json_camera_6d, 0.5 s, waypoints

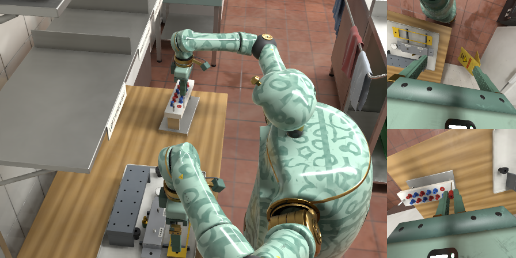R -37 -143 1680, -3 76 65, -20 64 -74, 12. L -32 227 1059, -2 75 66, -11 65 -75, 110. Base. Camera 1221, 2 -75 -66
{"right": {"position": [-0.037, -0.143, 1.680], "rotation": [0.979, 0.149, -0.135, -0.200, 0.638, -0.744], "gripper": 0.012}, "left": {"position": [-0.032, 0.227, 1.059], "rotation": [0.994, 0.083, -0.072, -0.109, 0.651, -0.751], "gripper": 0.110}, "base": [0.000, 0.000, 0.000]}

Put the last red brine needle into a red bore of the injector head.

{"right": {"position": [-0.056, -0.165, 1.724], "rotation": [0.978, 0.150, -0.142, -0.206, 0.639, -0.741], "gripper": 0.009}, "left": {"position": [-0.032, 0.227, 1.059], "rotation": [0.994, 0.083, -0.072, -0.109, 0.650, -0.752], "gripper": 0.110}, "base": [0.000, 0.000, 0.000]}
